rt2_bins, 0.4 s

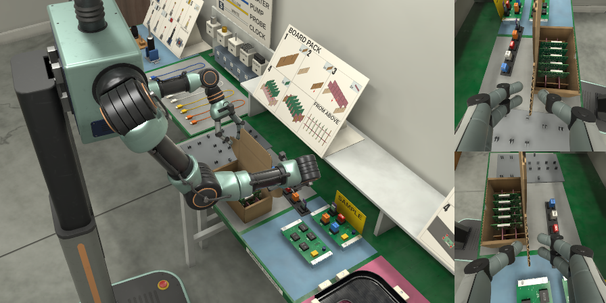R 530 -113 155, -1 59 -81, 99 12 8, 21, tips 0 -20 145, 12 19 146, -12 19 146. L 480 152 154, 21 -56 -80, -97 -24 -8, 22, tips 0 20 145, 12 -19 147, -12 -19 147. Base. Camera -52 -1138 1341, 27 69 -67, 93 -37 0

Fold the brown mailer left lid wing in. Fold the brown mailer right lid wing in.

0 128 128 128 128 128 128 241 128 132 128 128 123 128 128 123 128 128 128 128 128 128 128 243 128 123 128 128 133 128 128 133 128 128 128 128
